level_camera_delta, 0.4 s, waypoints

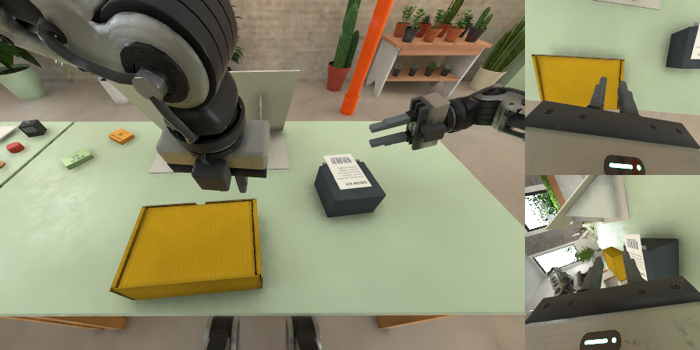R 265 277 375, -93 37 3, 36 93 -2, 35. L -47 236 195, 2 97 26, 100 0 -9, 22. Base. Head 0 48. Camera 427, 0 74 67, 100 0 0

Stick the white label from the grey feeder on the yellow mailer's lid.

R500560515500500501500 L499500500500501500500 B500500500 E500500
